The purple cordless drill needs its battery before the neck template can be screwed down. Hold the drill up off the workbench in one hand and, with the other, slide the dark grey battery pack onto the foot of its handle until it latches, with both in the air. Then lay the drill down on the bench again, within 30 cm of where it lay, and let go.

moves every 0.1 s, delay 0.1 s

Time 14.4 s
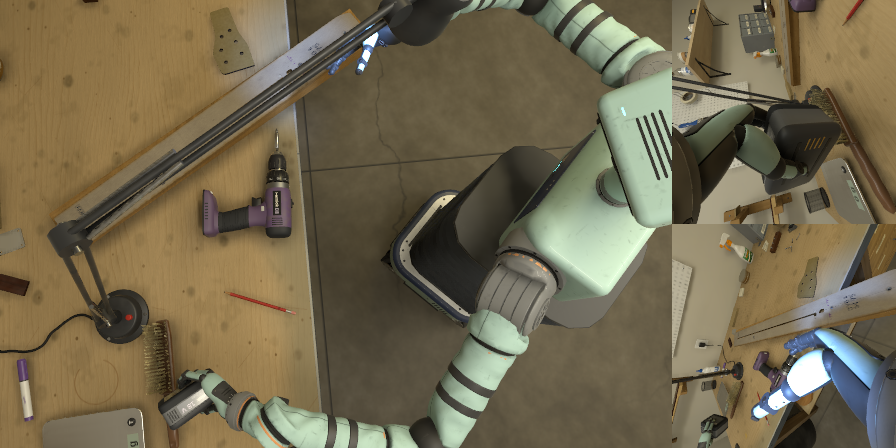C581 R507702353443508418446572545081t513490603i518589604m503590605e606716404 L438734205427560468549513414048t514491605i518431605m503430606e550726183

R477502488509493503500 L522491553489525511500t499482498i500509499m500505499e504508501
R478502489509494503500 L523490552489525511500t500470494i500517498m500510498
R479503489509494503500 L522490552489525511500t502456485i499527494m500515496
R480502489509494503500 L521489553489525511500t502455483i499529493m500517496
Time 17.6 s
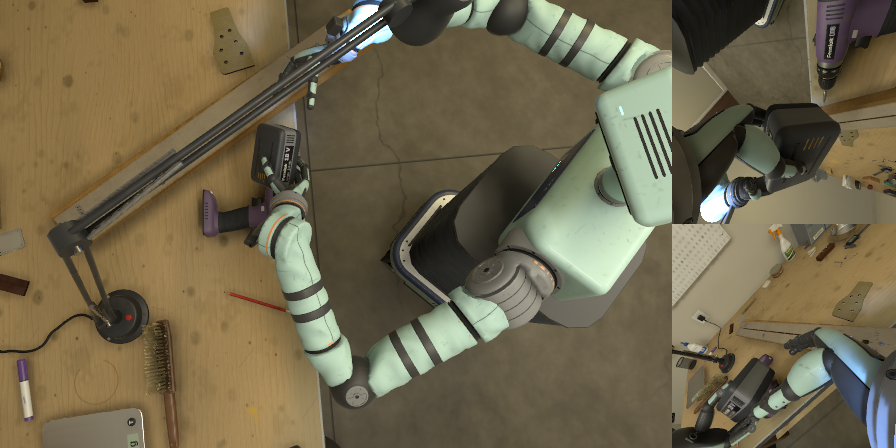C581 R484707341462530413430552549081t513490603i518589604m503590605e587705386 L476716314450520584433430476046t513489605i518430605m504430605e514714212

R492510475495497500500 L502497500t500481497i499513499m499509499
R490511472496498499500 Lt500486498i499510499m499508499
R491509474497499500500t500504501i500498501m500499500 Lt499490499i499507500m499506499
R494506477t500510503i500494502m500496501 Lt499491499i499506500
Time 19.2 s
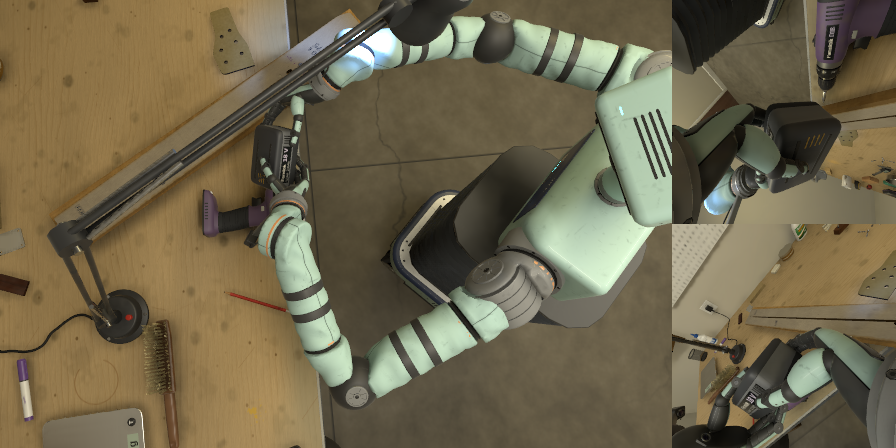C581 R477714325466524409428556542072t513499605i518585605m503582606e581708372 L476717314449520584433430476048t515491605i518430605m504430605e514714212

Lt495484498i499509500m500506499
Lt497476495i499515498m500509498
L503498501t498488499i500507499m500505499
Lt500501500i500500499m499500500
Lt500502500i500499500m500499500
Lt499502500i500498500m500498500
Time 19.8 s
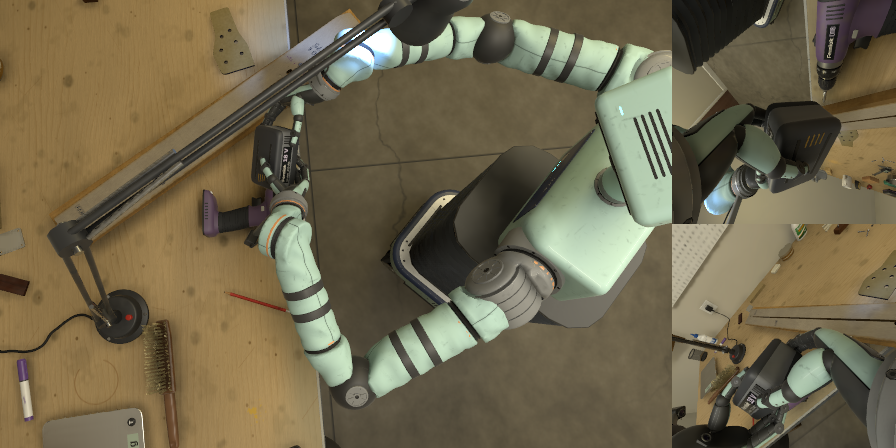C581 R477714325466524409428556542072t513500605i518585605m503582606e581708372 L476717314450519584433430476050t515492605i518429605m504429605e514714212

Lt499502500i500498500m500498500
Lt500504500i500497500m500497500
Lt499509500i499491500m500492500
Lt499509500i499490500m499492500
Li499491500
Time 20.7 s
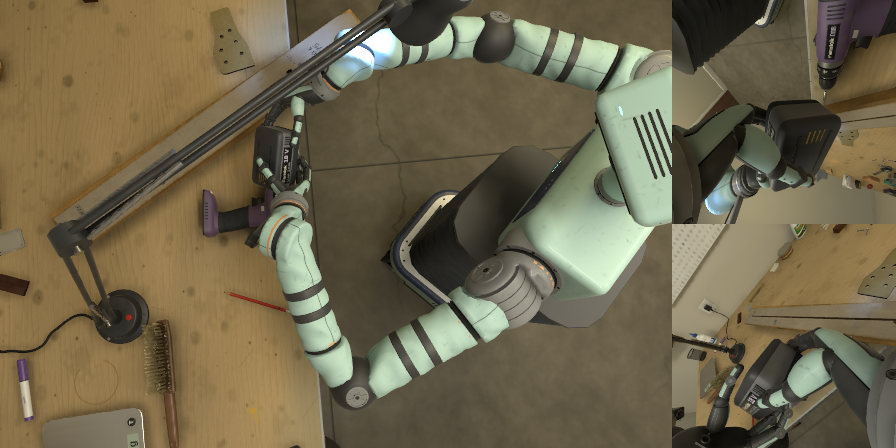C581 R477714324466524409429556542072t512500605i518585605m503583606e581707373 L477716314450519584433430476074t513503605i517414605m503419605e515714211

R535482514489503479500 L519502471502495496500i500503501
R540480516487504475500 L508516484505489491500i500503501
R541479518487503473500 L490532506507481485500i500503500
R540479519487503473500 L481535514509475480500i500503500m501504500
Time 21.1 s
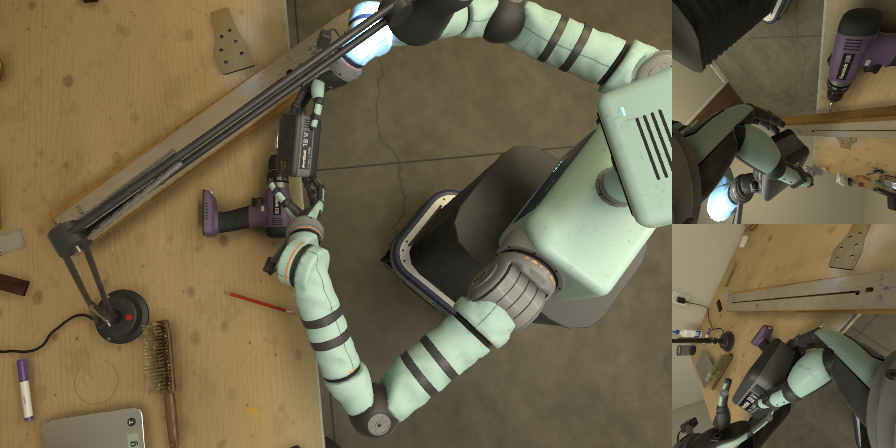C581 R491707330467521408452581535072t512500605i518585605m503583606e585703383 L482719303444520580431436467074t513503605i517416605m503416605e523714200

R540479519487503473500 L482528508510472479500m500501500
R541479517486503473500t506548492i498463501m501482499 L485519500511472479500
R543478516486503473500 L488513495511472478500
R544478516487503473500e512494514 L489509492511472478500e501507501
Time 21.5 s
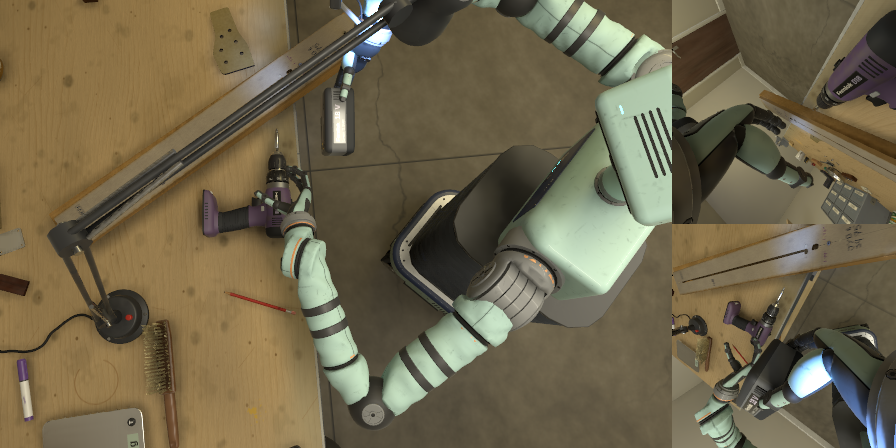C581 R508700338469515406491598519072t511500605i518585605m503583606e592697392 L473732306424530557435466432071t513502605i517419605m503419605e523720202

R542478517487503473500 L488507491511472479500e501514504
R541480517486504472500 L486507490511472479500e501519507
R541479517486504473500 L486505490511472478500e500520509
R541479517486503473500 L486505490511471478500e499519511
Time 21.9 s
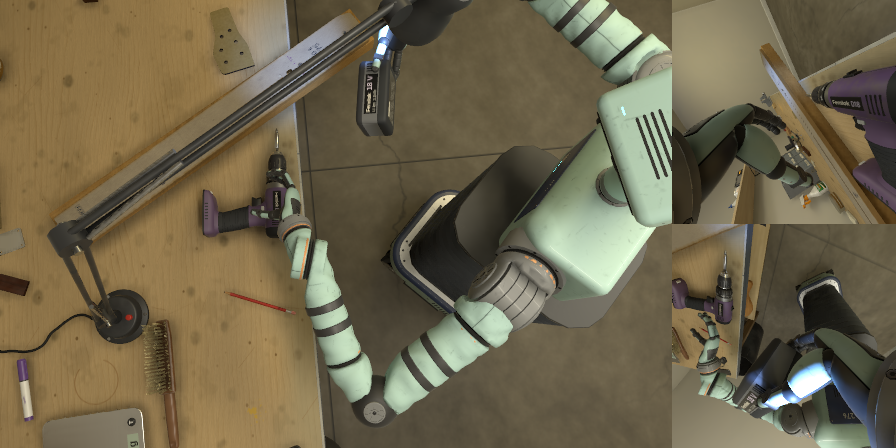C581 R526691346467511406533595499072t513500605i518586605m504583606e598696399 L466737301419550530464497407071t513502605i517419605m503419605e524725202

R542479517486503473500 L486506489511471478500e497517513
R542479517486503473500 L486514489509475480500e499519513
R542479517485503473500 L486526491508479484500
R541479516486503474500 L488530495505486490500
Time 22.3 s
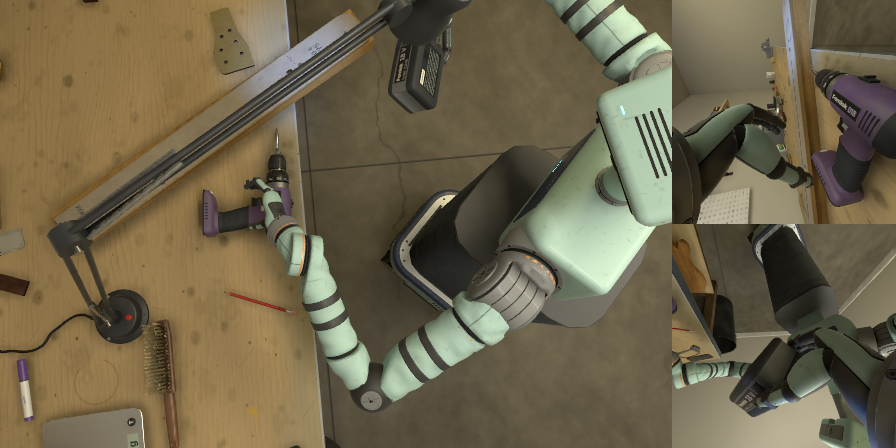C581 R543683353465506407567572479072t515500605i517586605m504583606e606698406 L460743296431572507507517402071t513502605i517419605m503419605e523733207

R539481515487503475500 L493528499502494496500
R533483513489503479500 L498518500
R525487509491502485500 L501507500
R516491505494501491500
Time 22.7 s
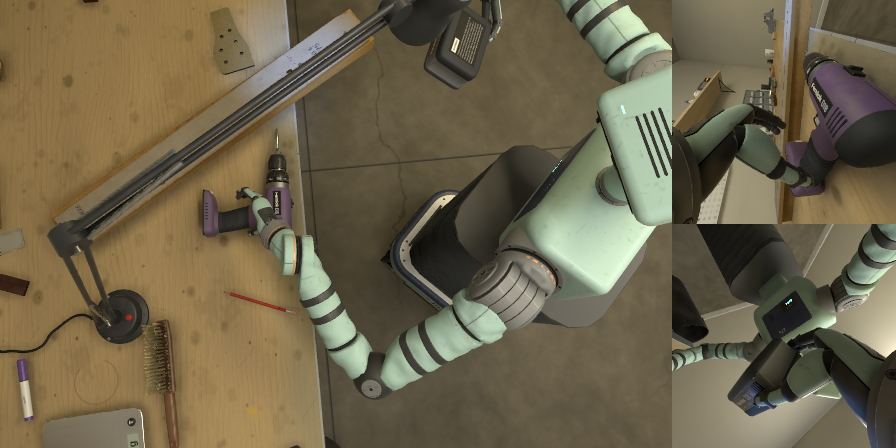C581 R558675360460504408585538465072t516500605i517586605m504582606e614705411 L456755294438578503521520404071t513502605i517419605m503419605e525740211

R507495502
Rt499548492i500461501
hold
hold
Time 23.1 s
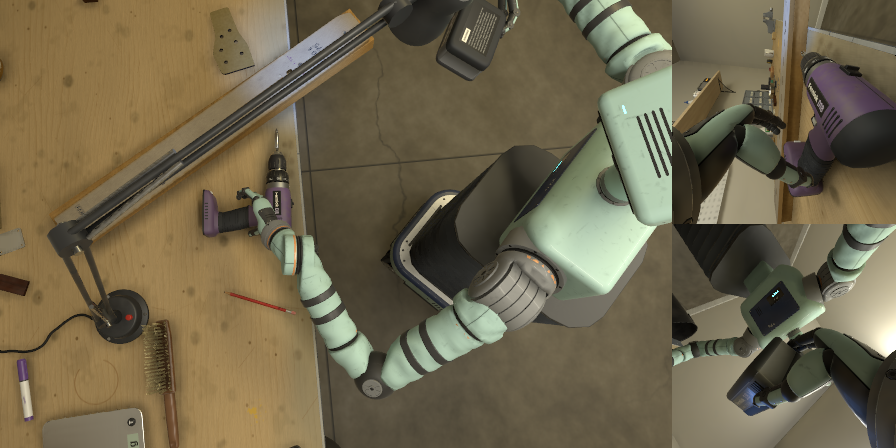C581 R562674362460503409588529462072t516500605i517586605m504582606e617706412 L456755294437578503521520404071t513502605i517419605m503419605e525740211

hold
Rt498548492
R502498499
hold
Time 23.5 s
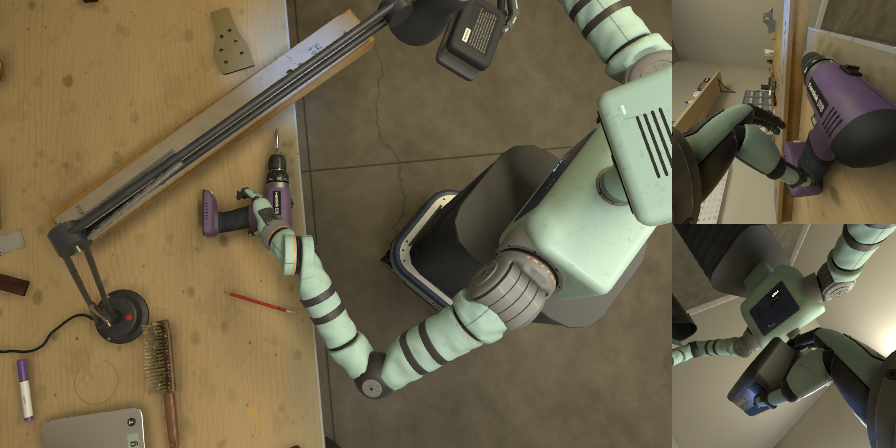C581 R562674362460502408588529462072t515500605i518586605m505582606e617706412 L456755294437578503521520404071t513502605i517419605m503419605e525740211

R502498499
hold
hold
L495508499t500498500i500502500m500502500
L488519498t500491501i500506501m500504500
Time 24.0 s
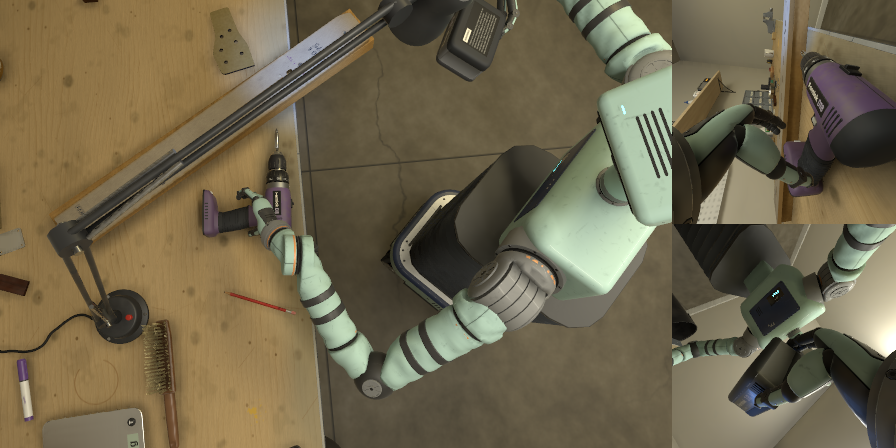C581 R562674361460502408588529462072t515500605i519586605m505583606e617706412 L455756294437578503521520404071t513502605i517419605m503419605e525740211

L485523498t500499500i501502500m500502500
L484523499500500500500t500497500i501504500m500505500
L486520500t500499499
L489516500m500503500
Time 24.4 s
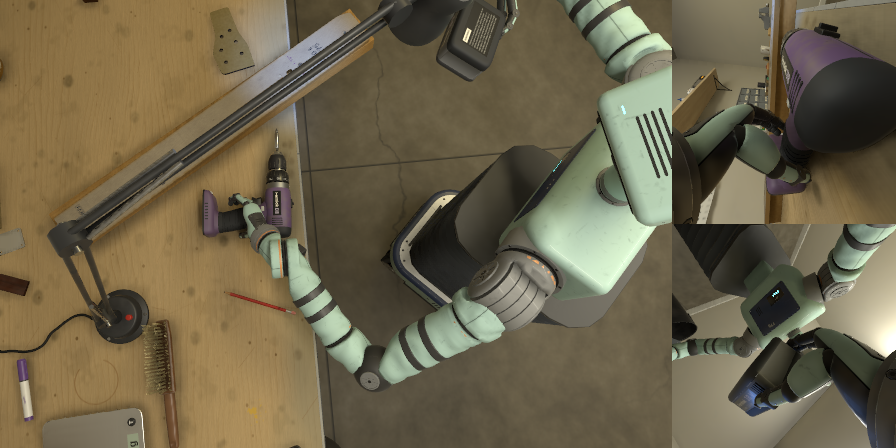C581 R562674361460502408588529462072t514500605i519586605m505583606e617706412 L448767294438578503521520404062t513498605i518424606m503423605e525743213

L494508499t500498500i500502500m500502500
Lt501485500i499511500m500506500
Lt500499500i499500500m501500500
Lt500500499i500501500m500502500
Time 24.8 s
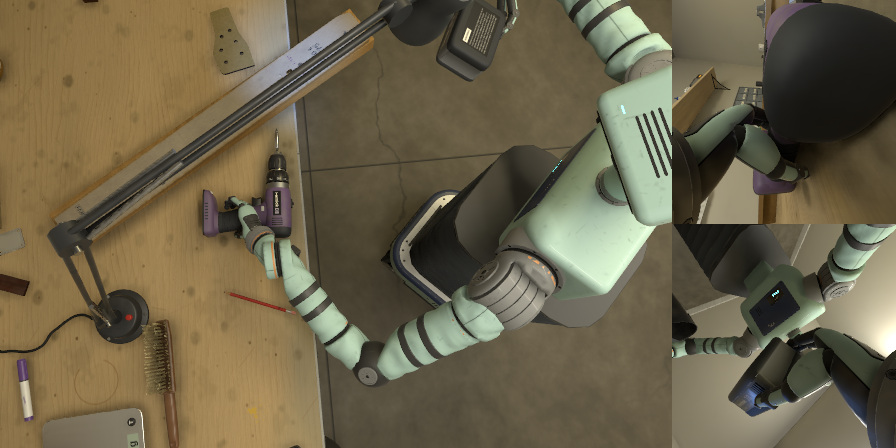C581 R562674361460502408588529462072t514500605i519586605m505583606e617706412 L445770294438578503521520404049t513491605i518430606m503428605e525744215

Rt498548492 Lt499499500i500503500m500506500
Lt500491500i500511500m500512500
Lt500488500i500511500m500512500
Lt500489500i500512500m500499500
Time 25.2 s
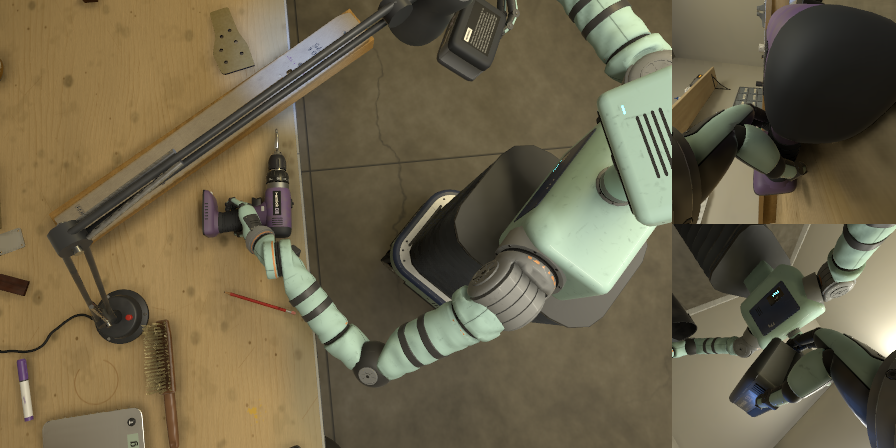C581 R562674361460502408588529462072t513500605i519586605m505583606e617706412 L445770294438578503521520404040t513487605i517435606m504434606e525744215

L502498500t500502500i500507500
Lt500493499i500506499m500505499
Lt502474492i499518494m500513497
Lt505457481i499527488m500519494
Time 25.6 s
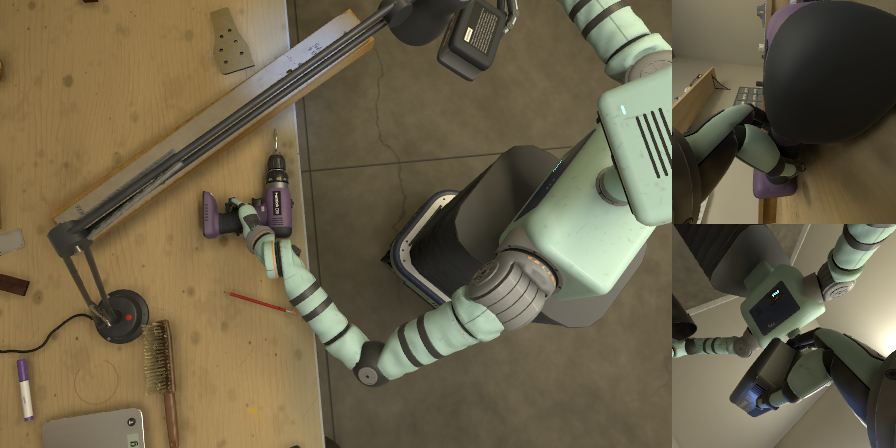C581 R562674361460502408588529462072t513500605i519586605m505583606e617706412 L445770294438578503521520404035t513486605i518441606m504435605e525744216

Lt506455477i499529486m500517494
Rt501548493 Lt505459479i498528487m500518494
Lt504462481i496525489m500519493
Lt505463482
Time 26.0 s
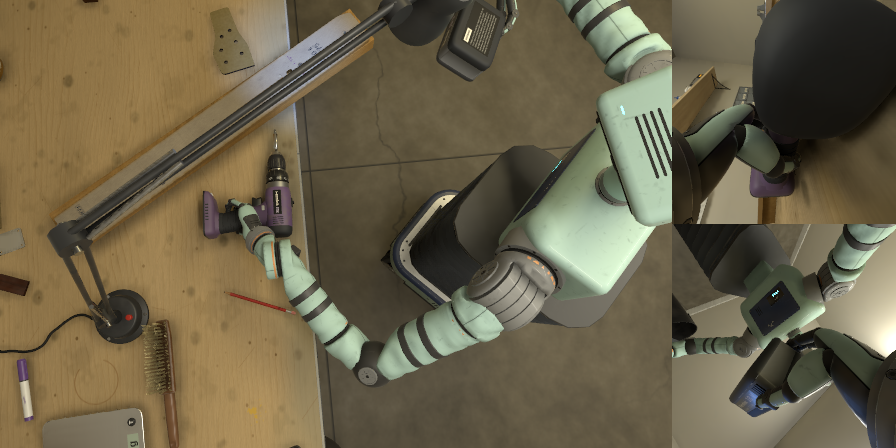C581 R562674361460502408588529462072t513500605i519586605m505583606e617706412 L445771294438578503521520404023t513478602i519446603m503437605e525744215

hold
hold
hold
Rt502548493m499483499
L501496500
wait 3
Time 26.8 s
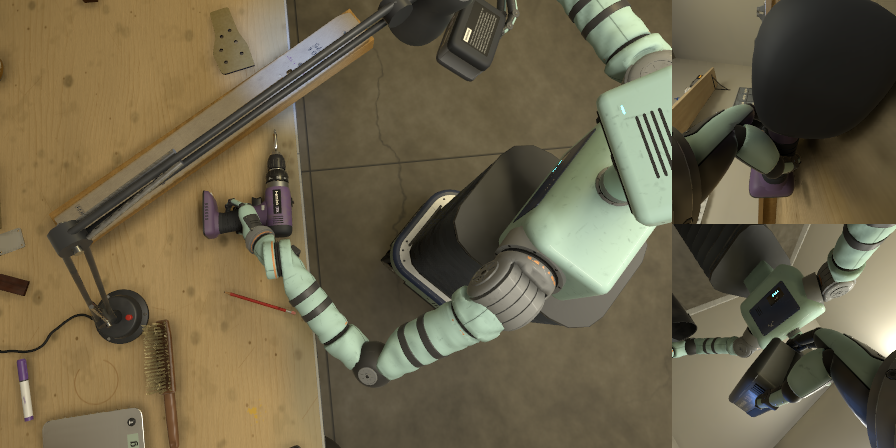C581 R562674361460502408588529462072t513499605i519586605m505582606e617706412 L445771294438578503521520404024t512478602i518445603m503438605e525744215

R497499499498500494500 L503487500
R491500498497501488500 L505477500
R484501497496501482500 L506473501500499499500e496494499
R480502496496501476500 L507471501
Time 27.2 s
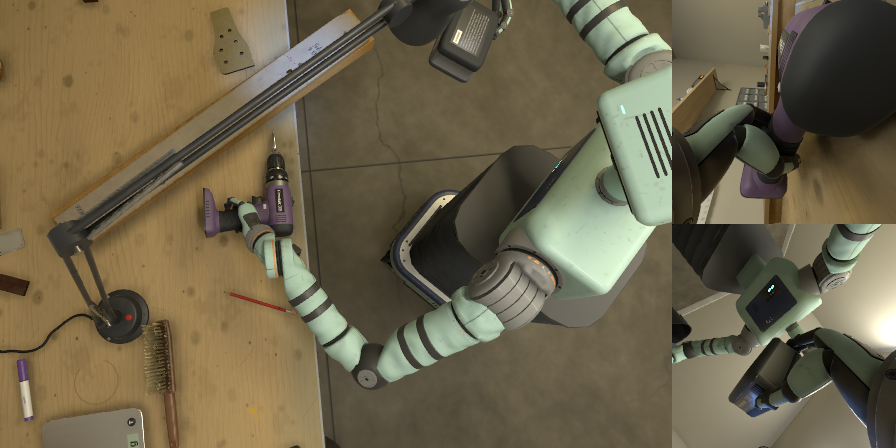C581 R558674361460505409591517461072t513499605i519586605m505582606e615706411 L446765294438578503521520404023t512478602i519445603m502439604e524742215

R477503496495502473500 L507470500
R476503496495502473500t502548492 L508471500i498527488m502511495
R476502496495502473500 L510470500t509464483m501508497
R477502496495502472500 L511468500
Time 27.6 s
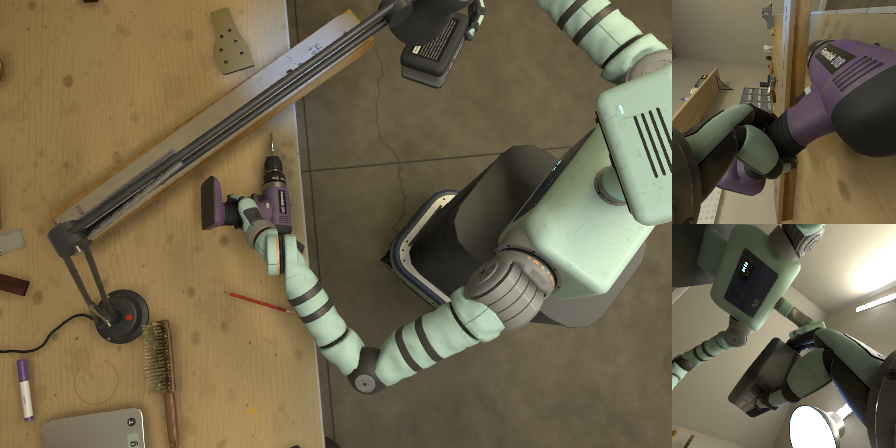C581 R547677359463516409588476460072t514499605i519585605m505582606e607706406 L449754294438578502522519404016t509476601i519445603m504448601e522738213

R477502496495502472500 L512465500t511465483m500503499
R476503496495503472500 L513462501
R476503496495503472500 L514459501502500499500m500499501
R477503496495502473500 L519459501503501498500t511467484i499525490m500500501e495482496
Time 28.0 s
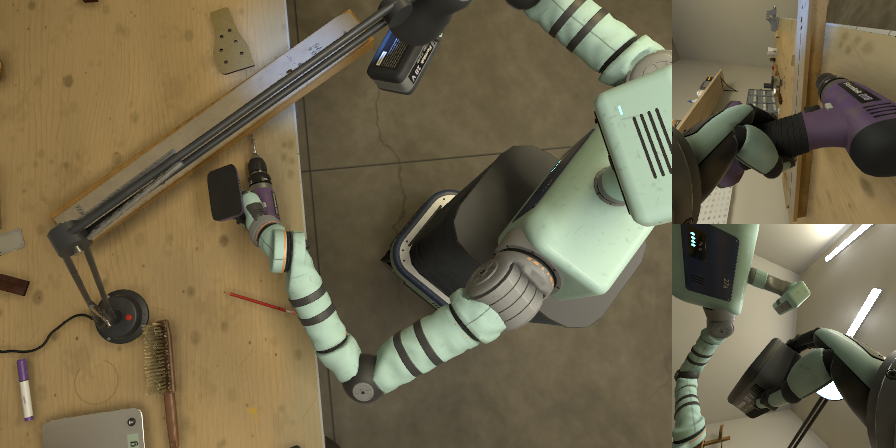C581 R535679358469525408568438460072t514499605i519585605m504581606e599705400 L453741294438578501522519404012t510473601i518446603m504451600e520731211

R479502496495502474500 L528462500506505497500
R480502496495503476500 L537468500509510494500
R485501497496502481500 L546479501512514491500
R492499498497501487500 L552489501514517489500t506473486i500528487m500508497e519514484
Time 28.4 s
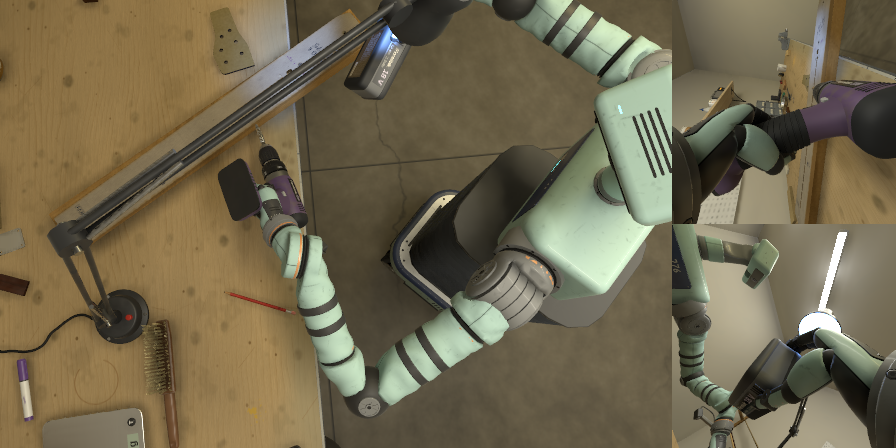C581 R524682356478530407537415464072t514498605i519584605m504581606e593704393 L465727295443581514513526404000t515463598i516452602m504451601e521724206

R498498498499501494500 L554494501516519489500t503481490i501523488m500509497e522524487
L554494502517520488500t502479489i500523487e523527490
L553495503516519488500t502478488i499524486m500505499
L552494504516519488500t503475486i499525486
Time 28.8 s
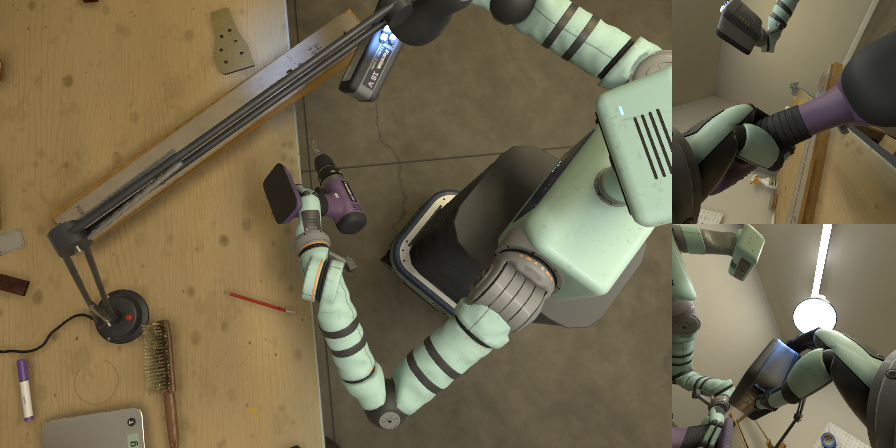C581 R522682356480531407529411464072t514498605i519584606m504581606e591704391 L488726297463581545492546411000t516462599i517456602m504459599e530732199

L551494505516520487500
R503498500 L549491507516520487500m500502499
L548488510515520487500
L546486513515520487500
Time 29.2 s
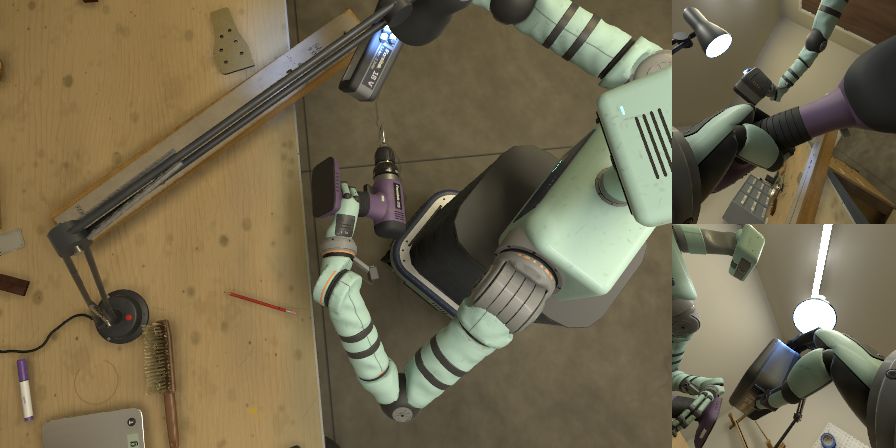C581 R522682356480531407530411464072t514498605i519584606m504581606e591703391 L511724300491572569477566428000t514463599i517457602m504461599e538743200

L544482516515520486500
L542478520515519486500
L539476522515519487500
L536475522515518488500m501503498
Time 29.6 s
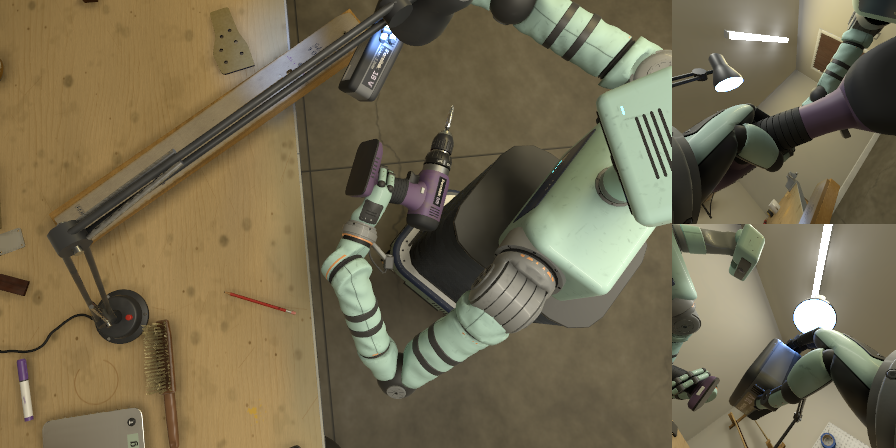C581 R522682356480531407530411464072t514498605i519584606m504581606e591703391 L530717309523555580471582452000t514463599i517457602m504461599e538752209

L529479518512515489500
L521484512508511491500
L512490505504506494500
L505494501m499500501
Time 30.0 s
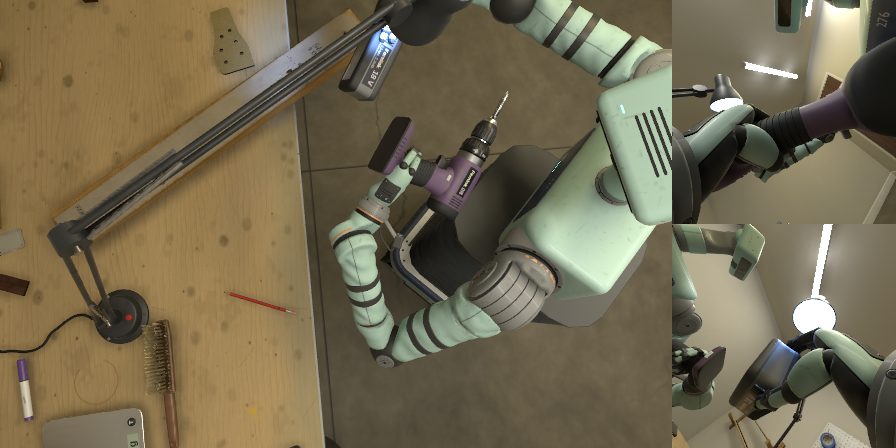C581 R522682356480531407530411464072t514498605i519584606m504581606e591703391 L541710316544540581472591470000t514464599i518457602m505462598e535759223

hold
Lm499501499
hold
Lt504474486m500503498
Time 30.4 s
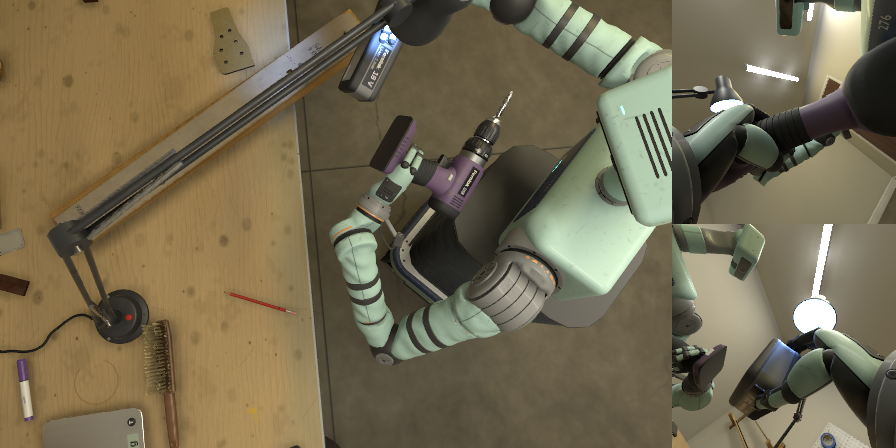C581 R522682356480531407530411464072t514498605i519584606m504581606e591703391 L541709316545539581472592471000t514464599i517457602m504462598e535760224

R504497500
R505497500
hold
hold
hold
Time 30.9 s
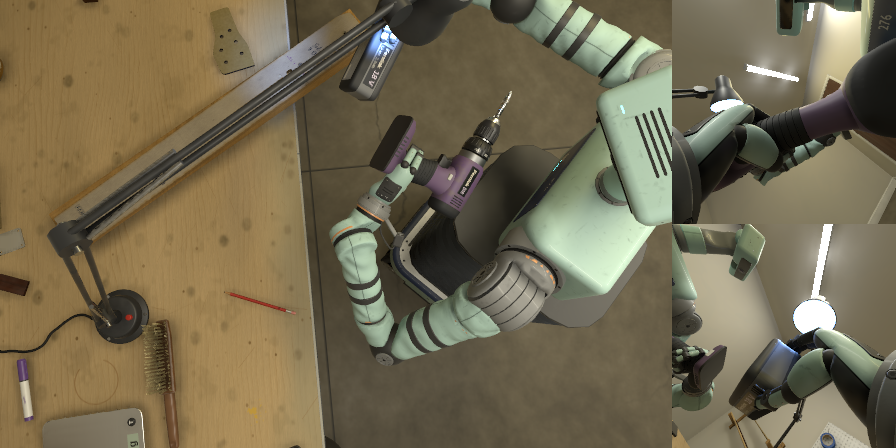C581 R522682356480531407530411464072t514498605i519584606m504581606e591704391 L541709316545539581472592471000t513464600i517458602m504462598e535760224

R513500492500501503500 Li499522486m500503498
R523502485501501505500
R528503482501501506500
R526504480501501506500
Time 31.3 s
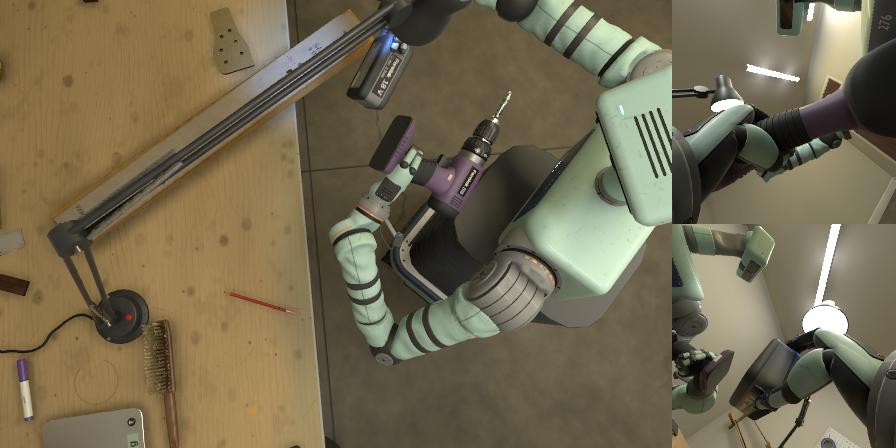C581 R528684352477531408533413462072t514498605i519584606m504581606e595709395 L541709316545539581473592471000t513464600i517458602m505463598e535760224

R519505481500501504500 Lt504474487m500503497
R511506483 L501497499
R506503490 Lm500504497
hold
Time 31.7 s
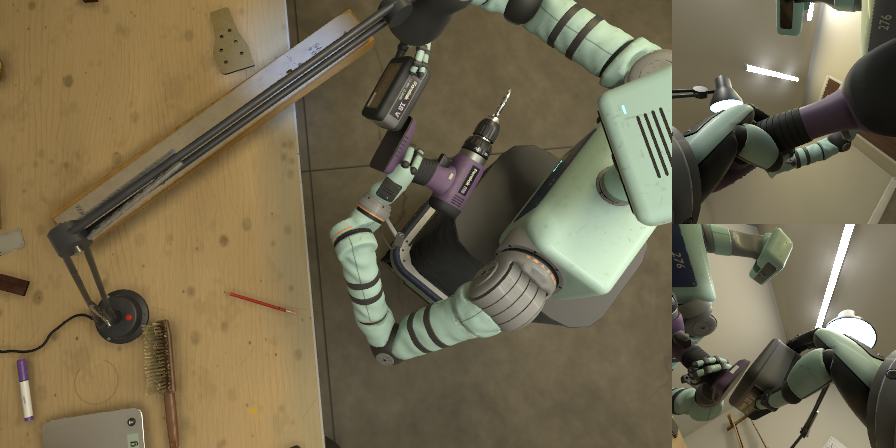C581 R534687344475531408536415461072t514498605i519584606m504581606e601717399 L541709316545539581472592471000t513464600i517458602m504463597e535760224

hold
Lm500504496
R502498499
R499501493
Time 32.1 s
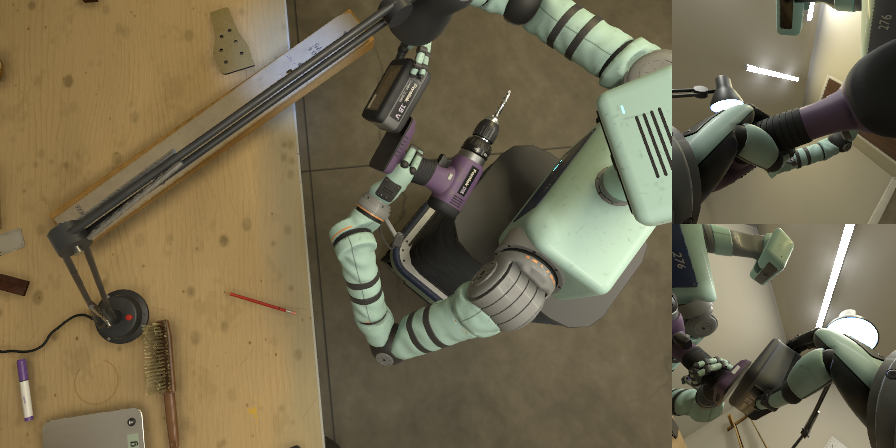C581 R534687344475531408536415462072t514498605i519584606m504581606e601717399 L541709316545539581472592471000t513465600i517458602m504463597e535760224

R496504486499499501500
R494504484
R494503484
R495502485 Lt503474487i499521487
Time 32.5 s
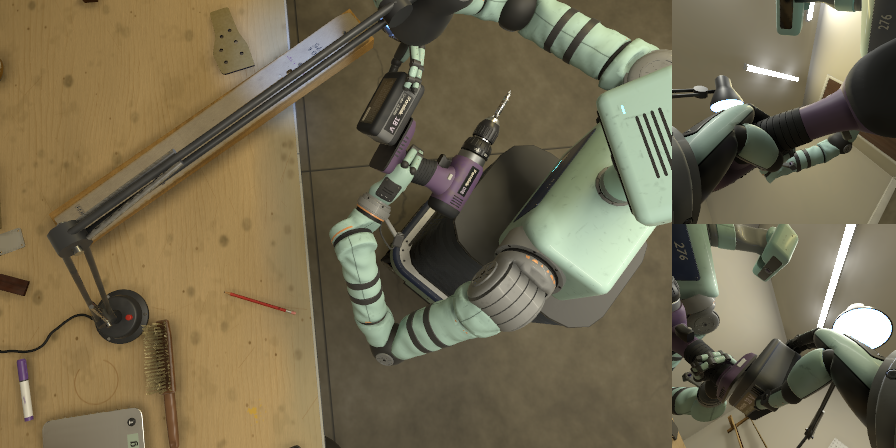C581 R531689338476530408537415462072t514498605i519584606m504581606e599718396 L541709316545539581473592471000t513465600i517458602m504463597e535760224

R497502487
R497501488
R497501489e492504490
R497500489 Lt503475487m500505496
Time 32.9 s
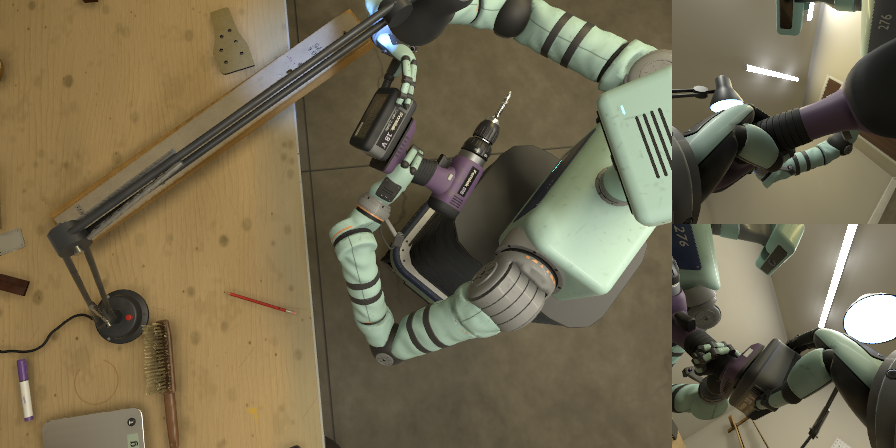C581 R528691332475530408537415462072t514498605i519584606m504581606e596719393 L541709316545539581472592471000t513465600i517458602m504463597e535760224

R497500489
R497500489t503551492i498465500
R497501490
R497501488 Lm500505495
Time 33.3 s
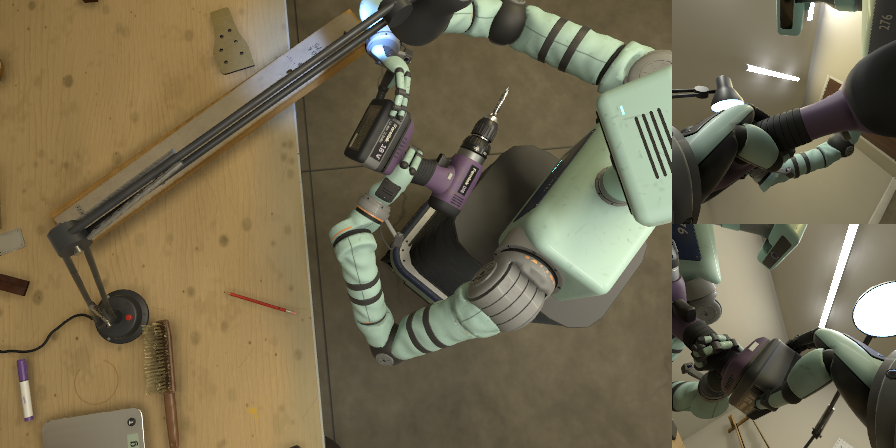C581 R525692328475530408537415462072t514498605i518584605m504581606e593720389 L541709316545538581473592472000t513465600i517458602m504464596e535760224

R497502485
R496503483 Lt506469480m500497503
R496504482t502552492m500487499
hold
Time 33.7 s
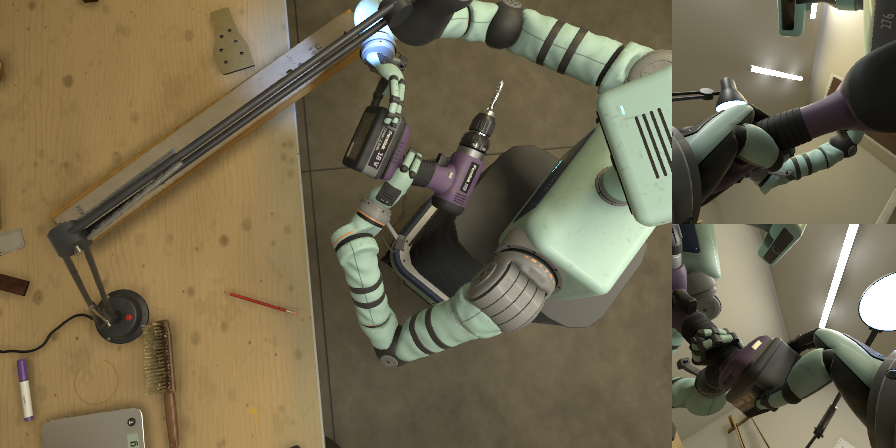C581 R523693325476530408537415463072t514498605i516584605m504581606e591719387 L541709315542536583475593473000t513464600i517458602m504463597e538761223

R501502487
hold
hold
R506500498
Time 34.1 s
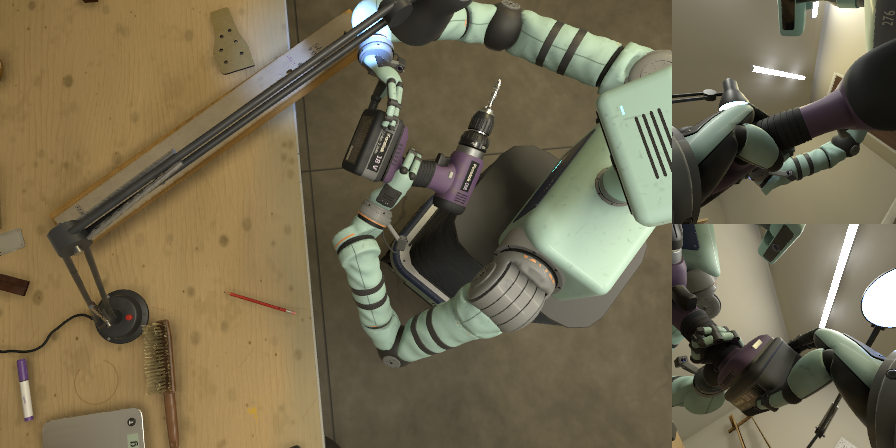C581 R523693324476530408537415463072t513498605i516584605m504581606e590719386 L541709314541535584476593473000t513463599i517458602m504462598e539762223

R511498507
R512496512
R511495514
R508495510
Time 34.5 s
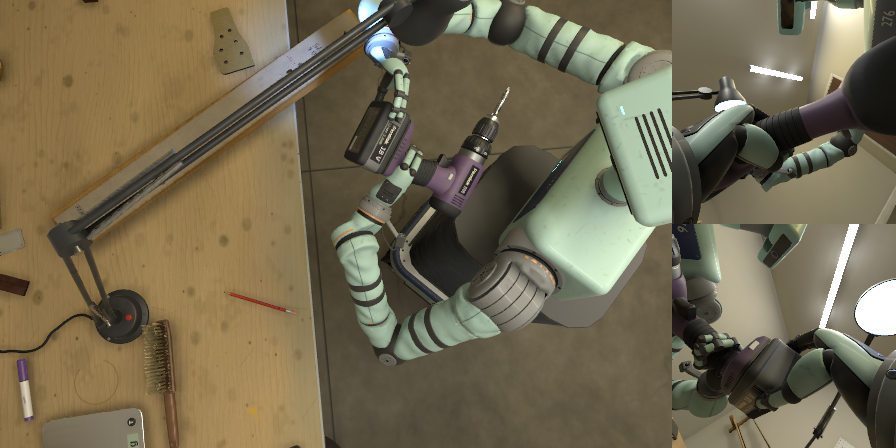C581 R526692328476530408537415462071t514499605i518584605m504581606e593719389 L541709316543537582474592472000t513463599i517458602m504461598e537761224

hold
hold
hold
R503497500
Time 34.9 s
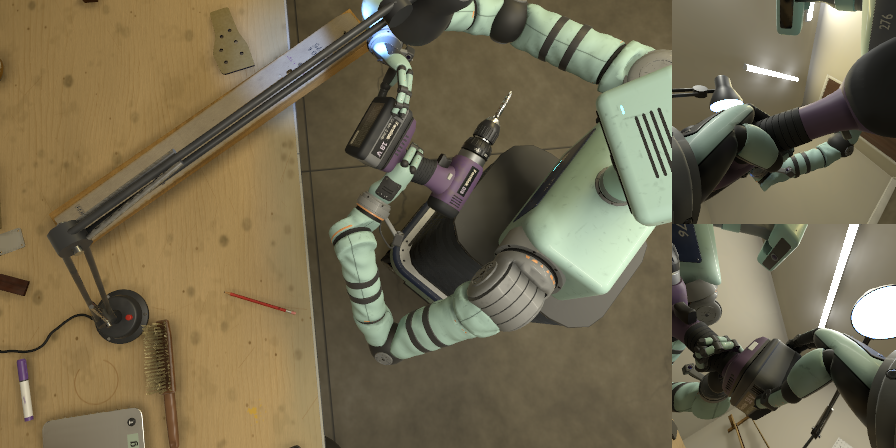C581 R527692329475530408537415462071t514499605i518584605m504581606e594720390 L541709316545539580472592471000t513463599i517458602m504461599e535760224

hold
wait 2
R503497500
hold
Lt506471482m500501500
